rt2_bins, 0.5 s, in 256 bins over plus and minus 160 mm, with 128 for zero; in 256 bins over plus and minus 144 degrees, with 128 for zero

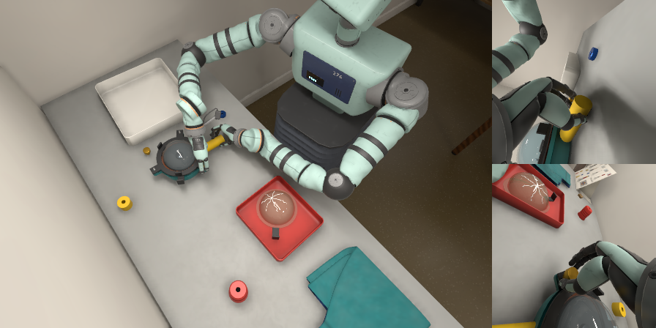R 531 -157 84, -1 -1 -100, 65 76 -1, 30, tips 14 18 104, 18 60 105, 4 62 105. L 409 -215 22, 36 -40 -84, 19 92 -35, 25, tips 12 -20 104, 18 -58 105, -1 -58 105. Base. Camera 816 268 979, -37 -31 -88, -66 75 1

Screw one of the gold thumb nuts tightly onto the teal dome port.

0 128 127 128 128 128 183 151 127 128 128 128 128 128 128 128 128 128 128 128 128 128 128 222 128 128 128 128 128 128 128 128 128 128 128 128
